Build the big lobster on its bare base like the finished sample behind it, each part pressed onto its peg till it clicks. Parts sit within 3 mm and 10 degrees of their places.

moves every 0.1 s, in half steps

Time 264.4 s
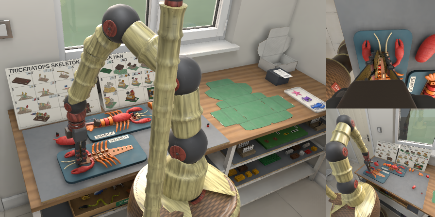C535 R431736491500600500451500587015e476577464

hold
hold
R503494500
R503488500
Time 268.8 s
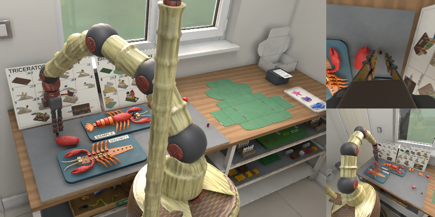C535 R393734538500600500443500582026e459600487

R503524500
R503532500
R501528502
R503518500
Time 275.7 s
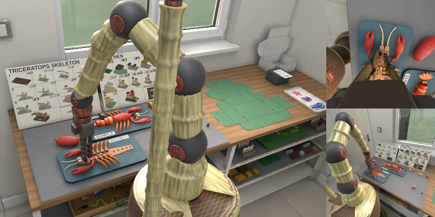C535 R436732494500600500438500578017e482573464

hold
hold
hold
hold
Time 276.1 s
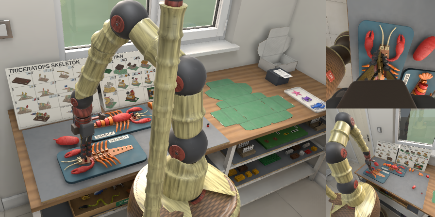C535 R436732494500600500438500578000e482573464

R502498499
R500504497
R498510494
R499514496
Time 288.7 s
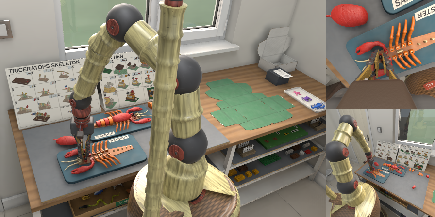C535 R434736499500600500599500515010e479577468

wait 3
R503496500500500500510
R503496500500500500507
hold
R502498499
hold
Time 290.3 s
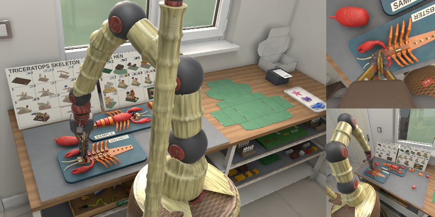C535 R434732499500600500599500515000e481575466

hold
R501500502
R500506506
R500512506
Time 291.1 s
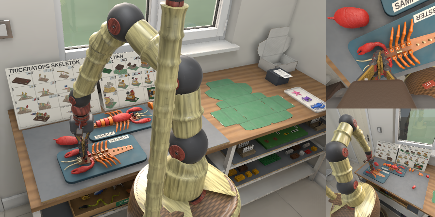C535 R433734500500600500599500515000e479577468

R503492500
R506472500500500500526
R510452505
R517444514
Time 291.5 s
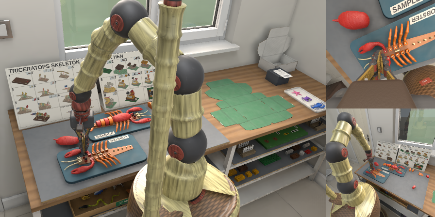C535 R434728501500600500599500515001e482573466

R533462538500506500500
R551484562500510500500
R566496583500512500500
R574496595500512500500
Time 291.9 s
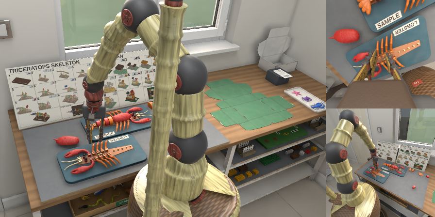C535 R446725515500600500600500508032e489571471

R578496596502512499500
R581496597502512499500
R581498597502512499500
R579498598502510499500
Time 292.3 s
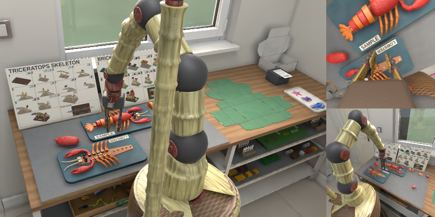C535 R463725536499600499600501499032e497572481

R578498599502510499500
R579498598502510499500
R579496598503508497500
R578496596503506497500
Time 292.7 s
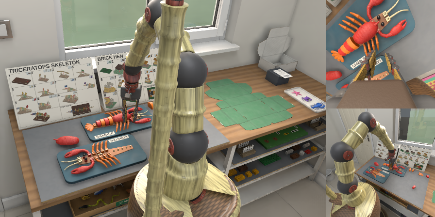C535 R480725557500600499600500492032e505576492

R578498596502506499500
R578498596502504499500
R577496598503504497500
R578496596
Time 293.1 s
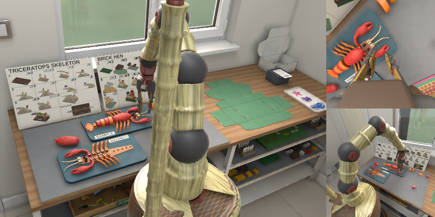C535 R497725578500600499599500489032e514582503

R578496596
R577498595
R575496596
R575496596
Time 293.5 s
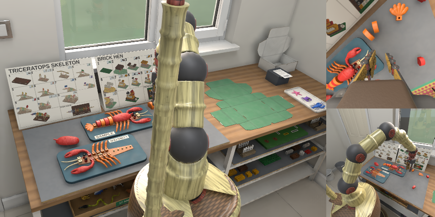C535 R514725599500600499599500489032e522590515

R575496593503498500500
R574498592
R566500583502496499500
R556510568
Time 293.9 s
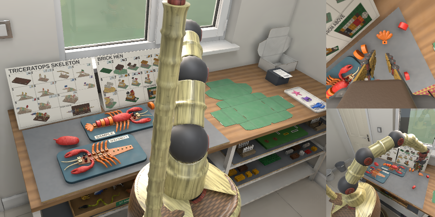C535 R530726618500600499600500491032e530603526

R536532545
R518552521
R505548503
R499530498503498500500
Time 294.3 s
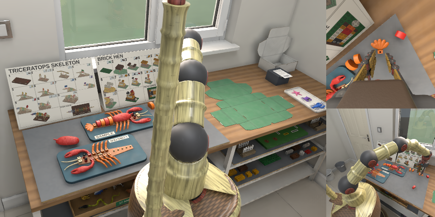C535 R534736623500600499600500491032e533614531

R497512497
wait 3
R500496497
hold
R498494494
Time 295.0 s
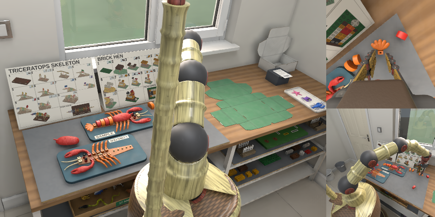C535 R534737623500600500600500492032e533615532

hold
hold
hold
R502512496
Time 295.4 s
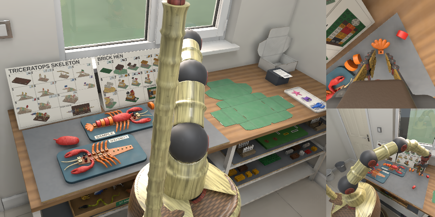C535 R533737623500600500600500492032e533614531

R500526494502502499500
R500526494
R497510497
R500500497
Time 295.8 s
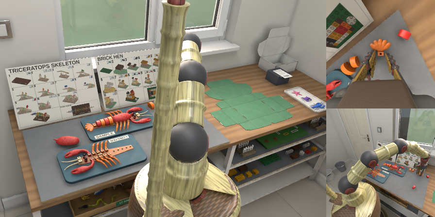C535 R533742622500600500600500491032e532617532

hold
R500496497500500500468
hold
hold
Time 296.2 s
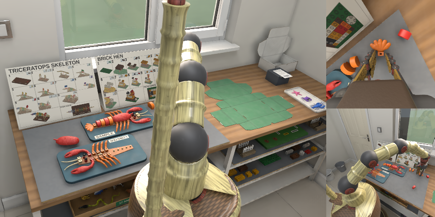C535 R533742622500600500600500491032e532617532

hold
hold
hold
hold
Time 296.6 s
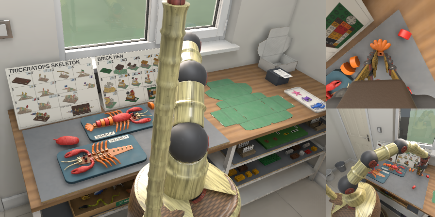C535 R533742622500600500600500491020e532617532

hold
hold
hold
hold
hold
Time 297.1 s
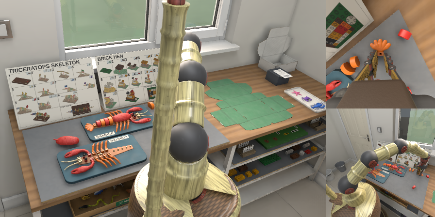C535 R533742622500600500600500491019e532617532

R500476497
R499454496
R496430490500502500500
R492420478500506500500
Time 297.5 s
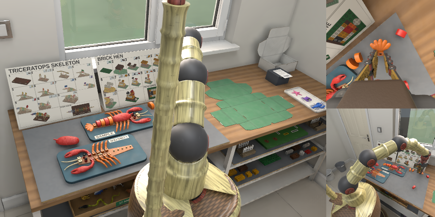C535 R533732621500600500599500490019e532611530

R479426455500514500500
R465448429498522501500
R454474407498530501500
R448488397497534500500
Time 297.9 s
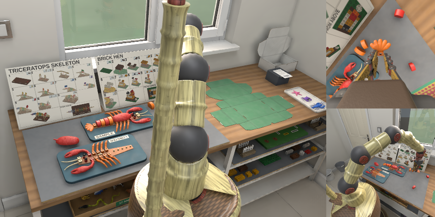C535 R525723606500600501596500472019e529595520

R446496391497534500500
R446496391498532501500
R447498390498532501500
R447496390498532501500
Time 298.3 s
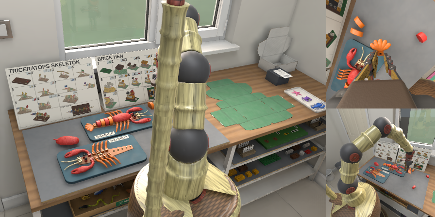C535 R512723582500600501586500449019e523583507

R446498391498532501500
R446498391498530501500
R446498391498528501500
R446496391498528501500
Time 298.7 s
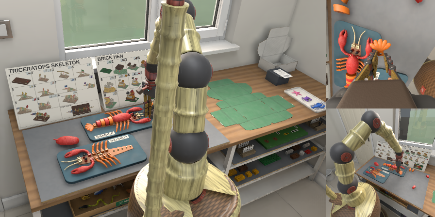C535 R500723559500600501572500431019e517575494

R447496390497526500500
R446496391497524500500
R446498391498524501500
R447496393498522501500
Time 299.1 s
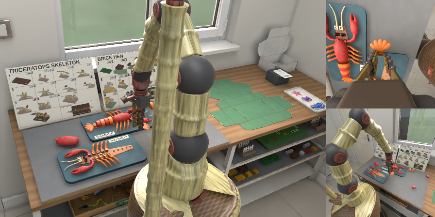C535 R488723536501600501558500419019e512569481

R453496403498518501500
R459498419498514501500
R474500448497508503500
R488506474497504503500
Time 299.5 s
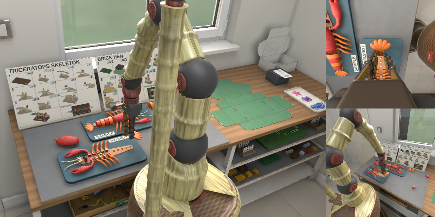C535 R480723521500600500551500414019e508566472

R496524493
R500544497
R501542502
R500530500
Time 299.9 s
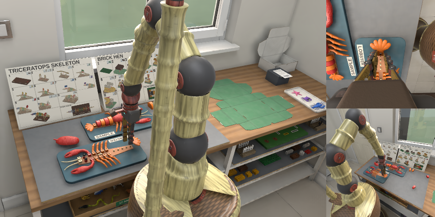C535 R480732521500600499550499414019e505570477

R502512499
hold
hold
R502498499
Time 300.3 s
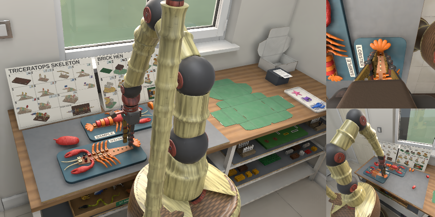C535 R480733521500600500550500414019e505571478

hold
hold
hold
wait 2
R502502499
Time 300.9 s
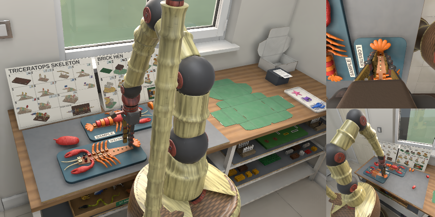C535 R480733521500600500550500414019e505571478

R502508499
R500510500
R500508500
R502506499
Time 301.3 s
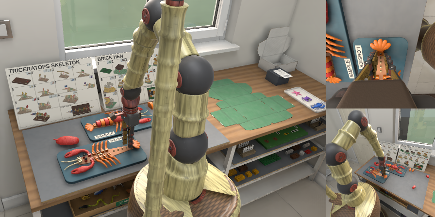C535 R480736521500600500550500414019e504573480

R503508497
hold
R502500499
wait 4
R503498500
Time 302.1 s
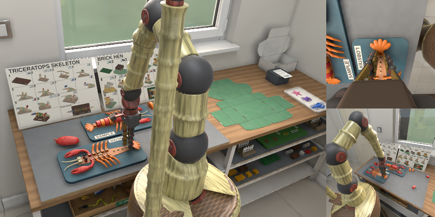C535 R480737521500600500550500414019e503574481

hold
hold
R503500500
R503504500
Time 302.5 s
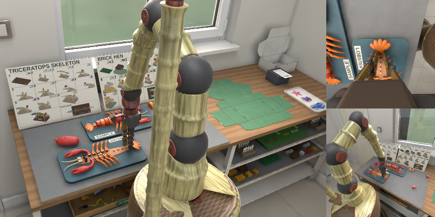C535 R480737521500600500550500414019e503574481

R502510499
R502514499
hold
hold
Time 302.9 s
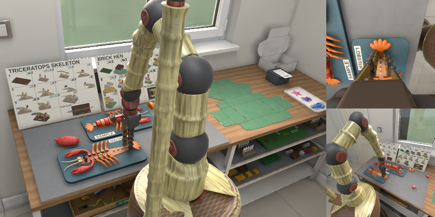C535 R480737521500600500550500414019e503574481

R504504499500500500510
R504498499
hold
R504496499
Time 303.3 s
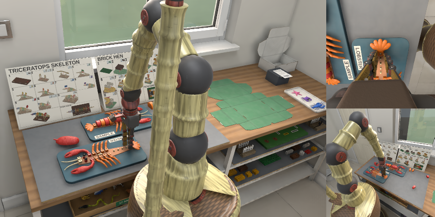C535 R480737521500600500550500414021e503574481

hold
R502496499
hold
hold
R502488499
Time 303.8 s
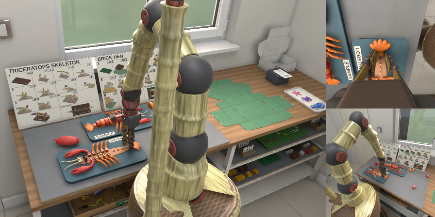C535 R480737521500600500550500414029e503574481

R502476499
R502466499
R503460500
R505454506
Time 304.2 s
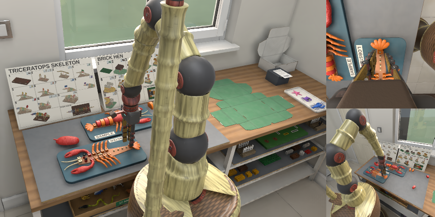C535 R480731521500600500550500414029e505570477

R512454516500500500520
R527470543
R543486571
R558498592
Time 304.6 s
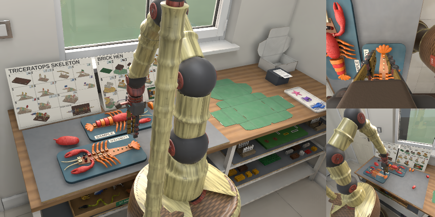C535 R486725530500600500550500414033e510568478

R565498605500496500500
R569496610502494499500
R569496610502492499500
R569498607502490499500
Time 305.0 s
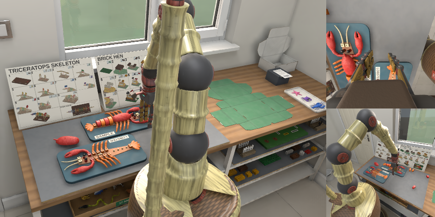C535 R500725553499600499554499416049e517573491

R567498608503490497500
R567496608503488497500
R567496608502486499500
R567496608502486499500
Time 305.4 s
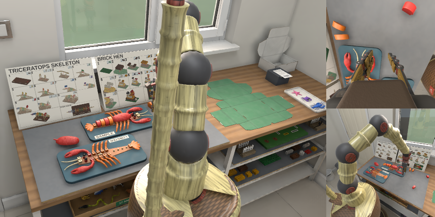C535 R515725577500600499561499421049e524581504

R567496608503484497500
R566496610504482499500
R566496610503482500500
R566496610502482499500
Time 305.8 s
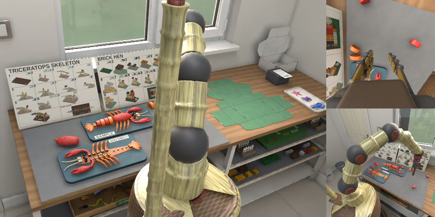C535 R530725601499600499570500429049e531592517

R566496607503480497500
R566498607504480499500
R563496607503480500500
R558496595503480500500
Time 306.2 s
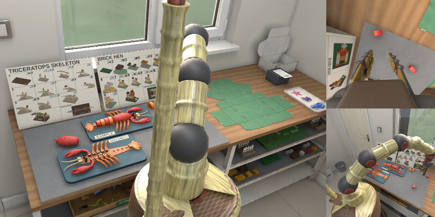C535 R545725624500600499580500440049e539610530

R547502579503484500500
R530516550503490497500
R515532524503494497500
R502532506
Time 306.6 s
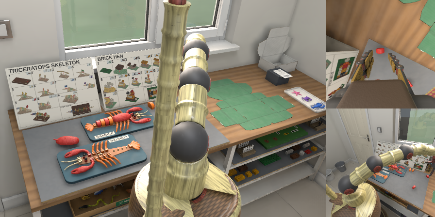C535 R553729637500600499585499447049e543627537

R499524498
R499512496
hold
R500496497
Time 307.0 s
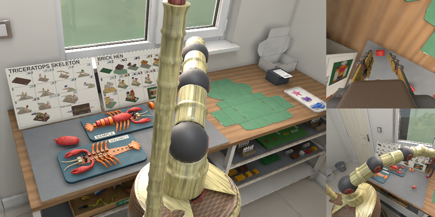C535 R553733637500600500585500447049e543629538

hold
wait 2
R499494496
R498494494
hold
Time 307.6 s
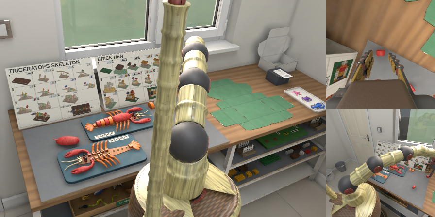C535 R553733637500600500585500447049e542628538

hold
hold
R500510497
R500524494
R500534494500498500500
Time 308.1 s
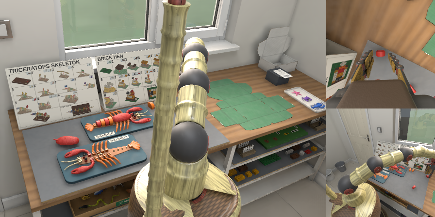C535 R553736637500600500585500447049e542630538

R500530497
R499520496
R499506496
hold
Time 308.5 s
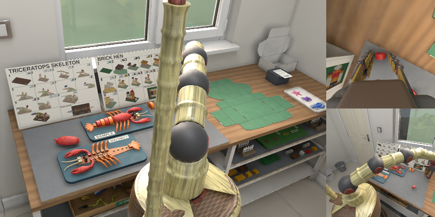C535 R553741637500600500585500448049e542633539

hold
R500496497500500500460
R500498497500500500460
R500498497500500500460
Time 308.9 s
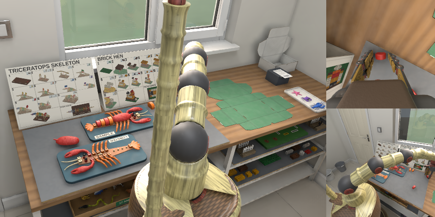C535 R553742637500600500586500448049e542634539

hold
hold
hold
hold
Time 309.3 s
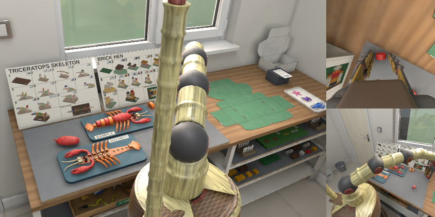C535 R553742637500600500586500448049e542634539

hold
R500494494501500502460
R500494494501500502460
hold
